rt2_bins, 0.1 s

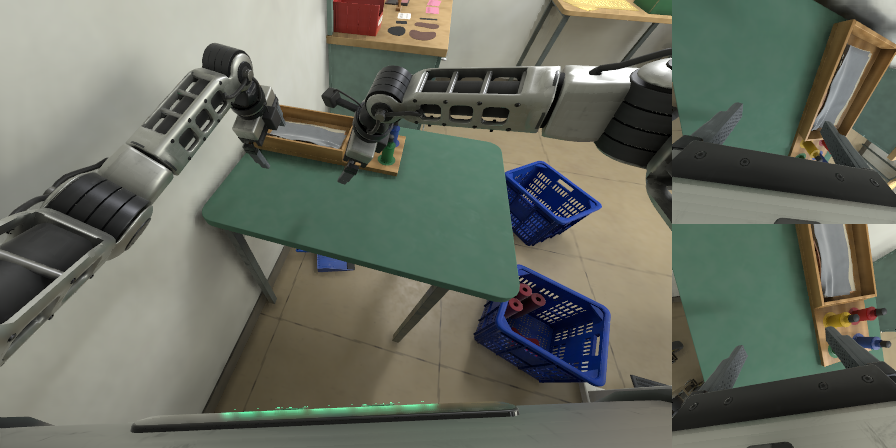R 576 -50 165, 43 22 -88, 89 -29 36, 110. L 638 133 162, 34 -12 -93, 88 -30 36, 110. Base. Head -2 54. Camera 112 -2 541, 59 -2 -81, -3 -100 0

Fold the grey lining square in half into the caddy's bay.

0 128 128 128 128 128 128 0 128 128 128 128 128 128 1 129 128 128 128 128
